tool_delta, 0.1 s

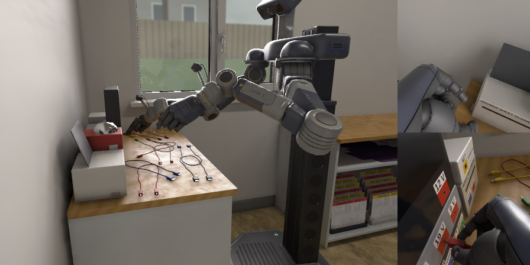R -353 315 1313, -70 69 -19, -24 2 97, 2, tips 16 34 124, 16 57 125, 6 45 63, -10 43 55, -22 42 51. L -109 179 845, -61 69 40, 56 1 83, 18, tips 15 -24 124, 16 -70 125, 6 -43 75, -10 -40 66, -22 -39 60. Base. Camera 1175, 0 23 97, 100 0 0

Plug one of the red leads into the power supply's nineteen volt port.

R504498502500500506498t502512497i502488496m500500501r500500500l501500501 L500500500500500500501t500500500i500500500m500500500r500500499l500500500 B500500500
